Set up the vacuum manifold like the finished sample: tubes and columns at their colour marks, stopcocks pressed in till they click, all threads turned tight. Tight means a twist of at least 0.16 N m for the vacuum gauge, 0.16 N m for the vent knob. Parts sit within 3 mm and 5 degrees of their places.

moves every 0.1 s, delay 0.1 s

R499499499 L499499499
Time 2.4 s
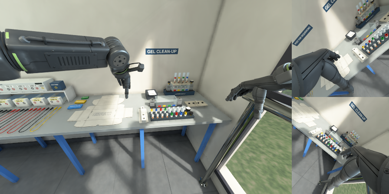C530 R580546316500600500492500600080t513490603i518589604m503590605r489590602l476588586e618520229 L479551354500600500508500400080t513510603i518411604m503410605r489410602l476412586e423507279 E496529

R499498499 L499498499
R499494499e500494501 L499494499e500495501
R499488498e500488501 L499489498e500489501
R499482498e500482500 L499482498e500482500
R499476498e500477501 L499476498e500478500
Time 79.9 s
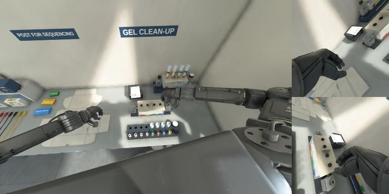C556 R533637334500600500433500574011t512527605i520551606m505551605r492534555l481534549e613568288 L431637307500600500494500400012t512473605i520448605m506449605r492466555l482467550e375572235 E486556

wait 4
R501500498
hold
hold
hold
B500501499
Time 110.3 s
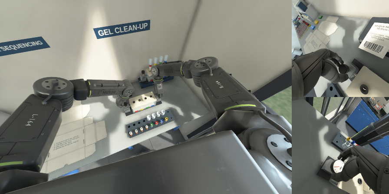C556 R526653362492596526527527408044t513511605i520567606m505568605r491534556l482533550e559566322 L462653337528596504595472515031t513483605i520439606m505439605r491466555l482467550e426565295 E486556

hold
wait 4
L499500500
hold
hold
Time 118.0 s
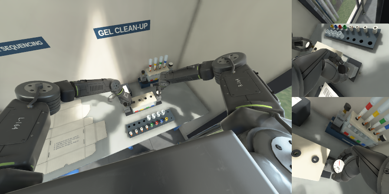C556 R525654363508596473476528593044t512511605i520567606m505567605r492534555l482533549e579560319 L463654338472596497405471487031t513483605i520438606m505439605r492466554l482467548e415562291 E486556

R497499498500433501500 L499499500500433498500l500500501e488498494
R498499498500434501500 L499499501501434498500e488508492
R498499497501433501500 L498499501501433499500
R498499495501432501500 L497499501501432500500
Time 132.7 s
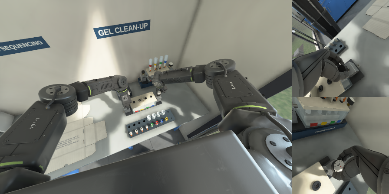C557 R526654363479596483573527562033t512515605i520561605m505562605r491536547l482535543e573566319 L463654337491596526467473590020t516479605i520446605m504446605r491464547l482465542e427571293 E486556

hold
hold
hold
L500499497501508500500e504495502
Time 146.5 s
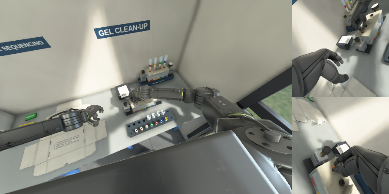C556 R478651345494600503425494566002t515530604i522540605m505549605r491536547l482535543e569592310 L431636309499600501493501400034t513484604i520438605m505438605r491466555l482467550e374562243 E486556

hold
hold
hold
hold
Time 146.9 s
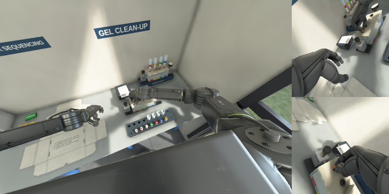C556 R477652345494600503425494566004t513530604i519542605m505551605r491536547l482535543e569593311 L431636309499600501493501400034t513484604i520438605m505438605r491466555l482467550e375562244 E486556

hold
hold
R502505502t502516494i499493497m500491496
R502501502t501506498i500497499m500497499
R502500502t500499500i500501500m500501500
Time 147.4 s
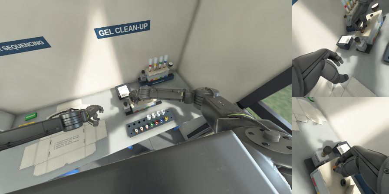C556 R478652345495600502425495566004t513529604i520542605m505551605r491536547l482535543e569593310 L431636309499600501493501400034t513484604i520438605m505438605r491466555l482467550e375562243 E486556

Rt500499500
Rt500499500i500502500m500502500
R503499500t500499500i500503500m500503500
R503487500t500495500i499508500m500505500r500499501l500500501
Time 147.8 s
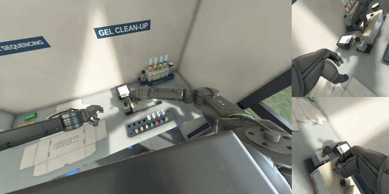C556 R478652344495600502425495566008t513527604i519543605m505553605r491536547l482535543e569593310 L431636309499600501493501400034t513484604i520438605m505438605r491466555l482467550e375562243 E486556

R503476497t500490500i500519500m500508500
R504475483500499500500t500493500i500520499r500499505l500499503
R505484465499498499500i500514500m500503500l501497504
R506500451499496499500i500503501m500499500l501498505e512506492
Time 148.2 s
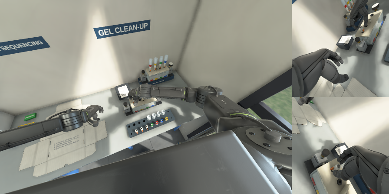C556 R479645341495600502425495566029t513519604i519561604m505561605r491535550l481534545e571591309 L431636308499600501493501400034t513484604i520438605m505438605r491466555l482467550e375562242 E486556

R507512444499495498500i501497501m500499500r501498503e510511488
R508521442499495498500r501499503e509516484
R507524442499495498500l500500501e507519481
R507525442499495499500i500499500l500500501e506520480
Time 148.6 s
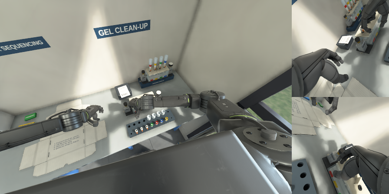C556 R481650320497600501421497562028t513519604i520560605m505560605r492533554l482532549e576596304 L431636308499600501493501400034t513484604i520438605m505438605r491466555l482467550e375562242 E486556

R507525443499495499500r499500501e505519479
R507525445499495498500e503519479
R507524450499495498500e502518480
R505523461e501515483
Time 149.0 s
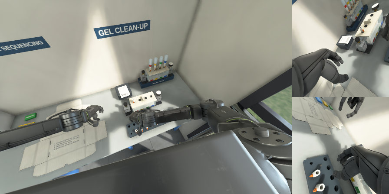C556 R483658303499600500418499557028t513519604i520560605m505560605r491533555l482532550e577601299 L431636308499600501493501400034t513484604i520438605m505438605r491466555l482467550e375562242 E486556

R503520474
R502513486
hold
R501502498
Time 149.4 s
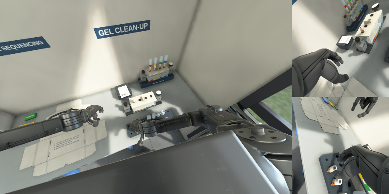C556 R484664295500600500417500556028t513519604i520560605m505560605r491533555l482532550e577606293 L431636309499600501493501400034t513484604i520438605m505438605r491466555l482467550e375562242 E486556

hold
hold
hold
R502505499t500504500i500495500m500495500
R502511500501499500500
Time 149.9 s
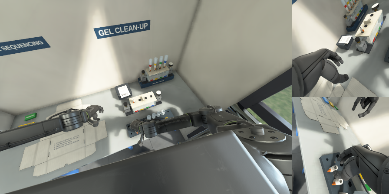C556 R484665295500600499417500556027t513519604i520559605m505559605r491533555l482532550e577606293 L431636308499600501493501400034t513484604i520438605m505438605r491466555l482467550e375562242 E486556

R502515500t500504500i500495500m500495500
R501514499t500504500i500495500m500494500
R501510499i500495500m500495500
Rt500503500i500495500m500494500
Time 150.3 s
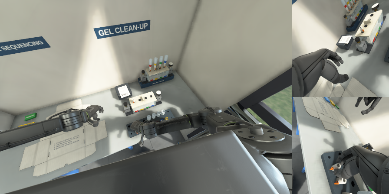C556 R484670295500600500416500555016t513524604i520553605m505553606r491533555l482532550e577607292 L431636308499600501493501400034t513484604i520438605m505438605r491466555l482467550e375562242 E486556

Rt500503500i500495500m500494500
Rt500504500i500495500m500494500
Rt500499500i500494500m500500499
R501497499t500503499i499498499m500498498
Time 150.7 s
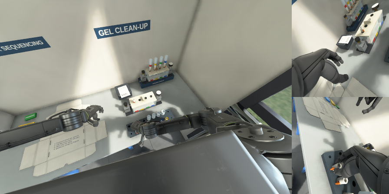C556 R484670295500600500416500555010t513525605i520548606m505548606r491533555l482532550e577608291 L431636308499600501493501400034t513484604i520438605m505438605r491466555l482467550e375562242 E486556

R501485499t501508497i499497498m500496497r500501499l501501499
R501471502t501511497r500500497l501500498
R502459513t501508498i499498499m500496499e505483518
R503454526t501508498i499496499r500500498l500500498e507476524
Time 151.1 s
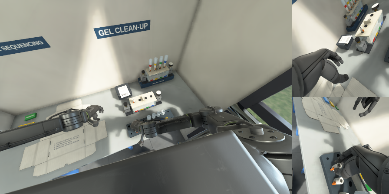C556 R484664295500600500416500555009t513526604i520548605m505548605r491534553l482533548e577607292 L431636308499600501493501400034t513484604i520438605m505438605r491466555l482467550e375562243 E486556

R504461541500500501500t501509498m500495498r500500498l501500498e507472526
R505471553501501501500t501510498i499494498m500494498r500500498e508472524
R506479560501501502500t501510497r500500498l501500498e506472522
R506482563m499494497r500500498
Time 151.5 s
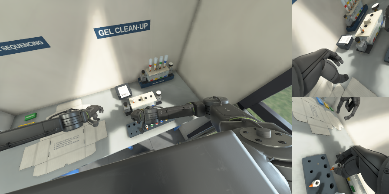C556 R486651312499600501417499555008t513526604i520548605m506547606r492533551l483533546e580595302 L431636308499600501493501400034t513484604i520438605m505438605r491466555l482467550e375562242 E486556

R506482564501501502500i499495498m499495497r500500498l500500498
R506483564502501502500m499494497r500501498
R505484561t501511497l500501499
R505486556l500501499
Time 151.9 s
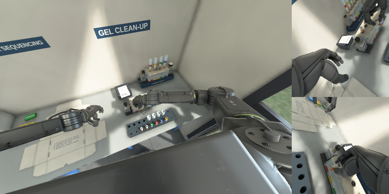C556 R487646332497600502417496556008t513527604i520548605m505547605r492534549l482533544e581589307 L431636308499600501493501400034t513484604i520438605m505438605r491466555l482467550e375562242 E486556

R504490545501500501500r500501499
R504494533i498494498l500501499
R502501519
R502505508
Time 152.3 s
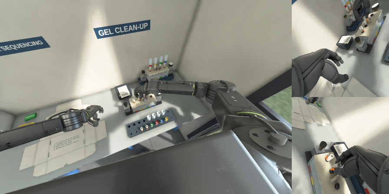C556 R488643348496600503417495556008t513527604i520548605m505547605r492535548l482534543e579583311 L431636308499600501493501400034t513484604i520438605m505438605r491466555l482467550e375562242 E486556

R501506501t500507498i499496498m500497498r500501499l500501500e497500501
Rm500497499e499499501
hold
Ri499496499
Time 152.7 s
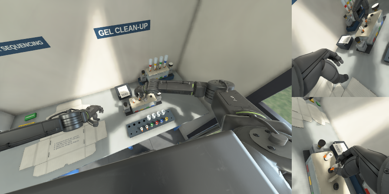C556 R488645349496600503417495556008t513527604i520548605m505547605r492535547l482535543e579583311 L431636308499600501493501400034t513484604i520438605m505438605r491466555l482467550e375562242 E486556

hold
hold
R501500499501502498500
R500501499501505495500
